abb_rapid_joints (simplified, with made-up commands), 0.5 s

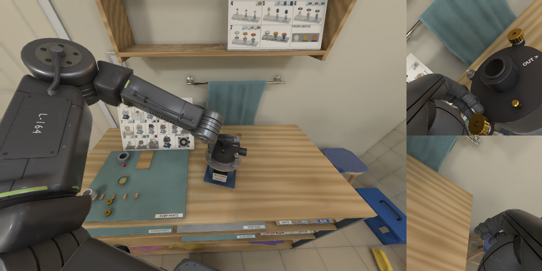R joints 27 105 -3 120 97 -71 29, 419 -384 383, 0 0 -100, 100 0 0, 81, tips 13 -10 103, 18 89 104, 3 90 105, -11 90 102, -24 88 86. L joints 122 32 -123 123 67 -71 109, 483 108 226, -2 -1 -100, -97 -25 2, 25, tips 12 -20 105, 21 -58 105, 5 -58 105, -9 -34 54, -18 -33 48. Torso joints 717. Base. Head 18 42. Camera 133 25 614, 71 23 -67, 31 -95 0
T_ROB_R: MoveAbsJ [26.7,105.4,-3.3,119.6,96.8,-70.7,29.3], v10, fine, tool0;
T_ROB_R: g_MoveTo 80.6;
T_ROB_R: Set_thumb [12.5,-10.4,103.3];
T_ROB_R: Set_index [17.8,89.0,104.3];
T_ROB_R: Set_middle [3.3,89.6,105.3];
T_ROB_R: Set_ring [-10.5,89.9,102.2];
T_ROB_R: Set_little [-23.7,87.8,85.8];
T_ROB_L: MoveAbsJ [121.7,32.3,-123.5,123.1,67.4,-71.0,109.4], v10, fine, tool0;
T_ROB_L: g_MoveTo 24.9;
T_ROB_L: Set_thumb [11.9,-20.4,104.6];
T_ROB_L: Set_index [20.5,-57.6,105.4];
T_ROB_L: Set_middle [5.4,-58.1,105.3];
T_ROB_L: Set_ring [-8.6,-34.0,53.6];
T_ROB_L: Set_little [-18.5,-33.0,48.1];
Set_torso [717.2];
Set_base [0.0,0.0,0.0];
Set_head [17.9,41.9];

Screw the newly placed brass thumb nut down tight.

T_ROB_R: MoveAbsJ [26.9,105.3,-3.4,119.6,96.8,-70.7,29.3], v10, fine, tool0;
T_ROB_L: MoveAbsJ [125.0,24.2,-126.9,119.8,74.8,-75.7,123.8], v80, fine, tool0;
T_ROB_L: g_MoveTo 25.2;
T_ROB_L: Set_thumb [12.1,-21.2,104.4];
T_ROB_L: Set_index [19.5,-57.8,105.4];
T_ROB_L: Set_middle [5.4,-58.5,105.2];
T_ROB_L: Set_ring [-8.6,-34.0,54.5];
T_ROB_L: Set_little [-17.4,-33.1,49.1];
Set_base [0.0,-0.1,0.0];
